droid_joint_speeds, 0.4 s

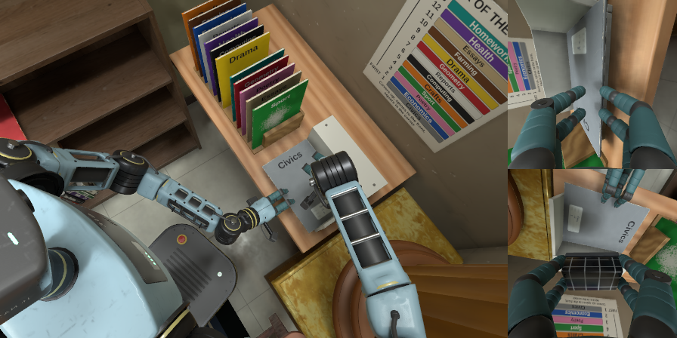R joints 120 49 -125 110 -94 62 151, 537 -202 1009, 34 -1 -94, 2 100 0, 68, tips 19 -42 131, 19 42 132, -19 42 132, -19 -42 132. L joints 29 -3 -84 76 -33 -62 82, 469 -149 813, 84 -27 -47, -45 14 -88, 18, tips 19 17 131, 19 -17 131, -19 -17 131, -19 17 131. Torso joints 725. Base. Camera 239 -181 1724, 25 18 -95, 65 -76 3

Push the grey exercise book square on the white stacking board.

[0.00, 0.00, 0.00, -0.01, 0.00, 0.00, -0.01, 0.52, 0.000, 0.000, 0.000, 0.000, 0.000, 0.000, 0.000, 0.000, 0.000, 0.000, 0.000, 0.000, 0.00, -0.02, 0.01, -0.03, 0.00, 0.01, 0.00, 0.84, 0.000, -0.004, 0.000, 0.000, 0.000, 0.000, 0.000, 0.000, 0.000, 0.000, -0.001, 0.002, 0.000, 0.000, 0.000, 0.000]
